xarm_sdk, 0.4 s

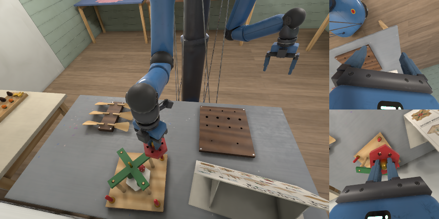R 573 -372 237, 2 0 -100, 68 74 1, 20. L 310 287 233, 19 6 -98, 73 66 18, 94. Base. Camera 845 -347 721, -65 6 -76, 19 98 -8
right.set_servo_cartesian([573.5, -371.8, 236.8, 179.4, 0.8, 137.5])
right.set_gripper_position(184)
left.set_servo_cartesian([309.9, 287.0, 233.1, 169.7, 4.6, 131.1])
left.set_gripper_position(850)
base.move(0.0, 0.0, 0.0)

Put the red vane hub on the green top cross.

right.set_servo_cartesian([595.1, -458.6, 252.3, 179.9, -0.2, 123.4])
right.set_gripper_position(0)
left.set_servo_cartesian([309.8, 287.0, 233.1, 169.7, 4.5, 131.1])
base.move(0.0, 0.1, 0.0)
